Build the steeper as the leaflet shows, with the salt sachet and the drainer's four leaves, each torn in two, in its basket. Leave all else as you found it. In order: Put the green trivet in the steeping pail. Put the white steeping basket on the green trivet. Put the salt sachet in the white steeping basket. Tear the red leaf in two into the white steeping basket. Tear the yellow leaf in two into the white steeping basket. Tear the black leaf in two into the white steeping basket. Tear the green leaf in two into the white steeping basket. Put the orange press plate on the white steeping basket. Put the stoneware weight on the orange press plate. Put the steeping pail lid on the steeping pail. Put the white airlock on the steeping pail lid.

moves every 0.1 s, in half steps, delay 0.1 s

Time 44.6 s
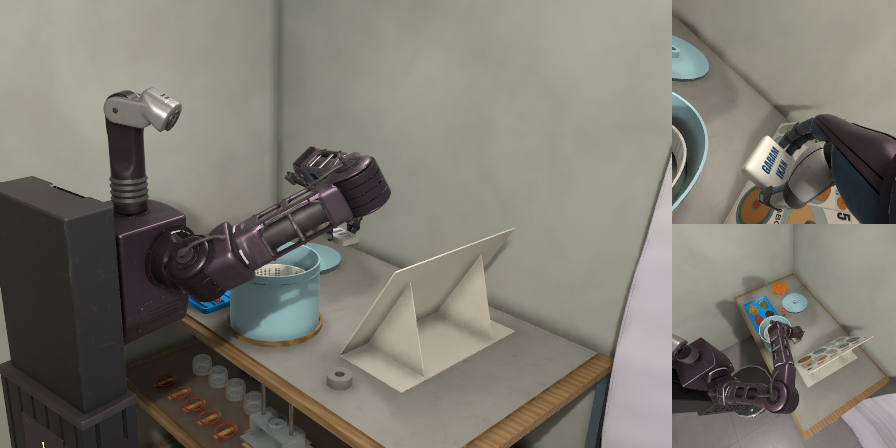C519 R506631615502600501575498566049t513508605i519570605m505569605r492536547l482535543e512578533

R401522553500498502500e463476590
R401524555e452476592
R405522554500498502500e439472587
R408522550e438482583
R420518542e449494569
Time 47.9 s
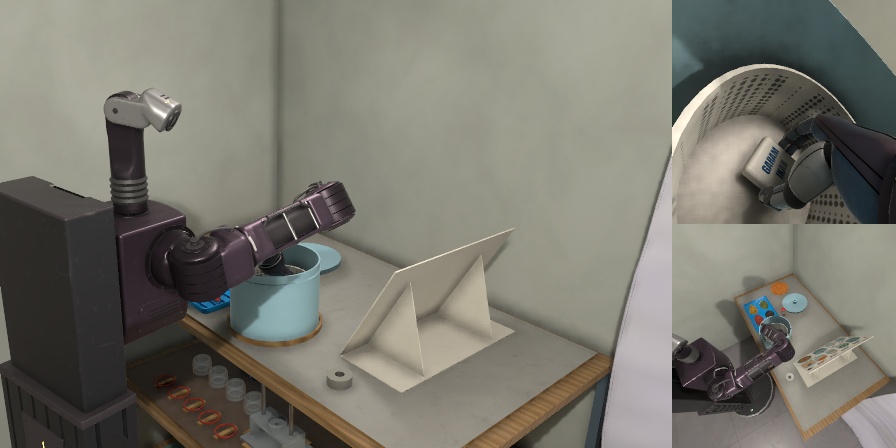C519 R473686635490599490573514567049t513508605i520570605m505569605r492536547l482535543e500604581

hold
hold
R498500500
R498502500
R498506500
R498506500
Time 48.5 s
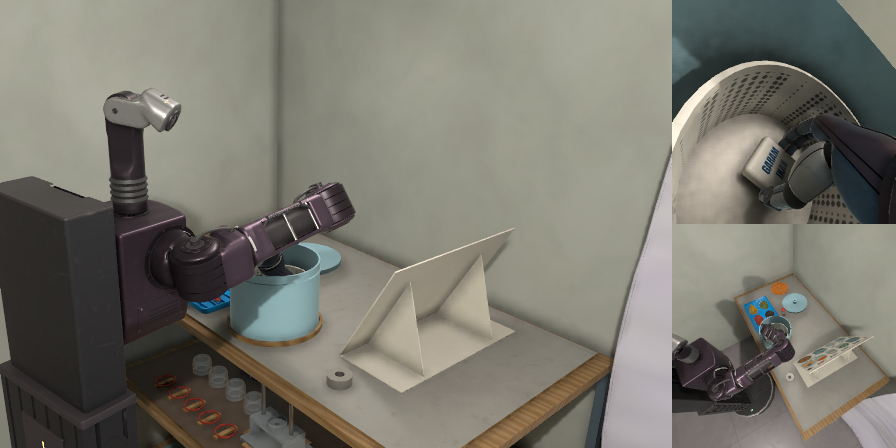C519 R474687634490599491573514567049t513508605i520570605m505569605r492536547l482535543e500604581

R496506499
R498498500
hold
hold
hold
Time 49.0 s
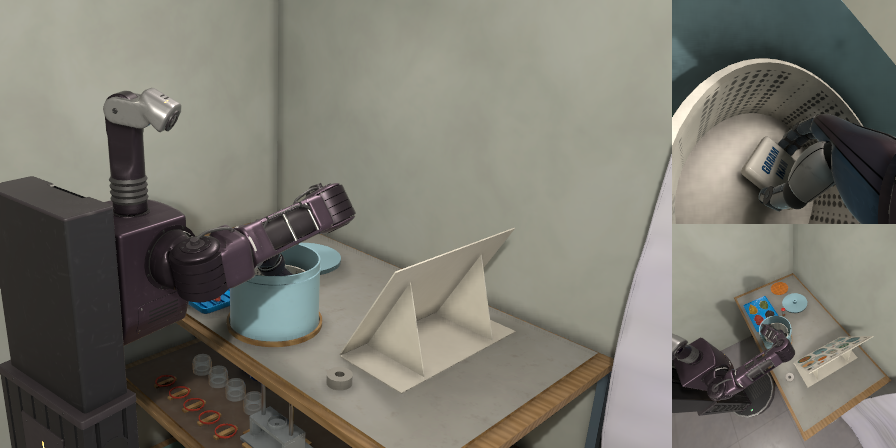C519 R474687634490599491573514567049t513508605i519570605m505569605r492536547l482535543e500605581

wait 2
R496498499t501508500i500497500m500496499
Rt500502500i500499500m500499500
R498496500t500498500i500502500m500502500
R498492500t500497500i500504500m500504500
R498472500500500498500t500494500i500506500m500507500r500500501l500500501
R496448499i500505500r500498503l500500502
R496420499502500498500t500497500r500499503l500499502
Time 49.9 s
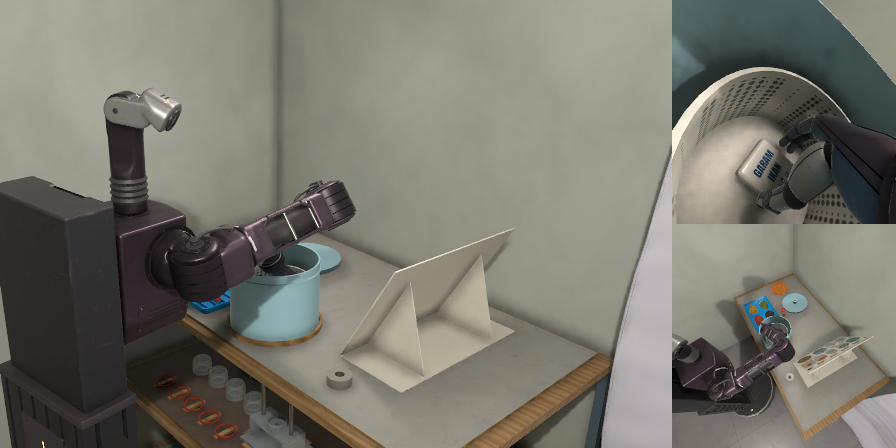C519 R474683634490599491573513567059t513503605i520575605m505575605r492536548l482535543e501603580

R498400500503500496500m500501500r500498505l500498505e497432477
R498388500r500499503l500499503e489418473
R496384501501500496500r500500502l500500503e479408471
R496386501501500496500r500500502l501500501e478416469
R496390499503500496500l500500501e475420464
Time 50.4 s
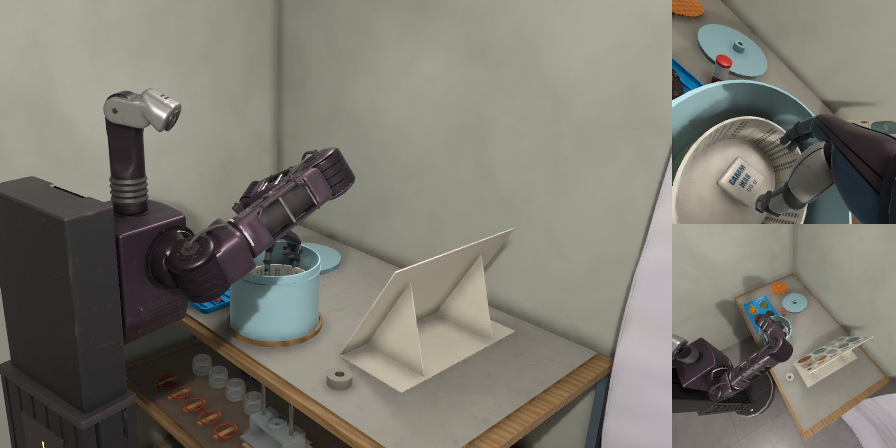C519 R473656635493600493573510567063t513502605i520577605m505577605r492534552l482533548e499585574

R498406500r500499502l500500501e472432468
R498428500r500500502l500500501e479452475
R498460502
hold
hold
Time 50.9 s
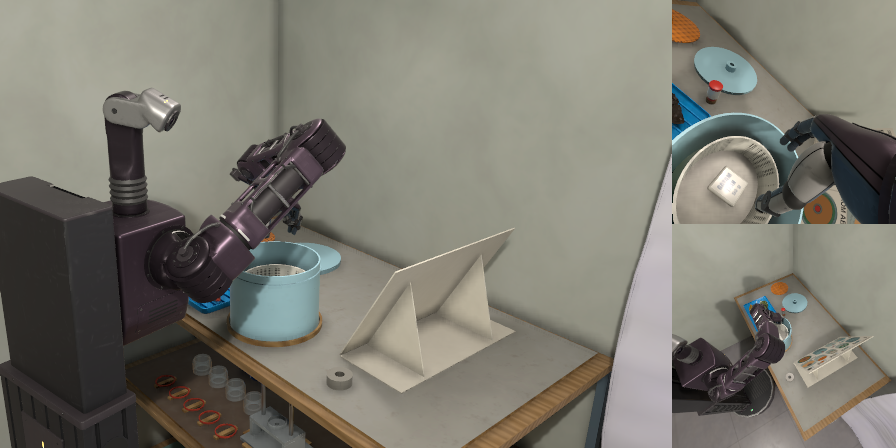C519 R473638634494600494573509567063t513502605i520577605m505577605r492534555l482533549e494570567

hold
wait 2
B500502500
B499508499
B497516499
B495525499
